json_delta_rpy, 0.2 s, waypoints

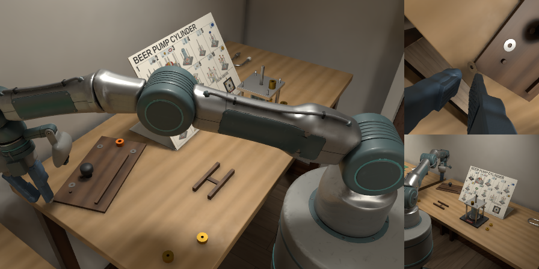R 612 430 39, -21 -6 -98, -68 -71 19, 16. Base. Camera -65 611 695, 52 -58 -62, -75 -66 0

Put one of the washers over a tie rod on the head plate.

{"arm": {"position": {"x": 1.5, "y": 0.9, "z": 0.4}, "rotation": {"roll": -1.6, "pitch": -1.9, "yaw": -20.5}, "grip": 0.23}}
